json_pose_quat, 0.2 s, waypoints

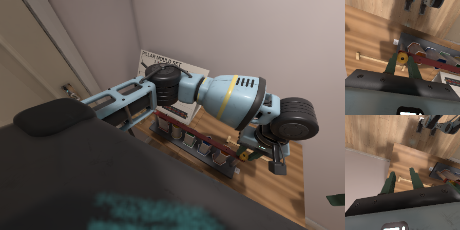R 338 -330 196, 0 0 -100, -41 91 0, 38. L 379 -118 143, 0 0 -100, 2 100 0, 29. Base. Head 28 51. Camera 123 36 552, 56 30 -77, 47 -88 0
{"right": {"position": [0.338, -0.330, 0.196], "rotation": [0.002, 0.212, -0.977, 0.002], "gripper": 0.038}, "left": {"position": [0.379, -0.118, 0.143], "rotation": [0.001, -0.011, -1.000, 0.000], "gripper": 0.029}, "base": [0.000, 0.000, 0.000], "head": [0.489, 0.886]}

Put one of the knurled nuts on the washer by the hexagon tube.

{"left": {"gripper": 0.040}, "head": [0.487, 0.886]}
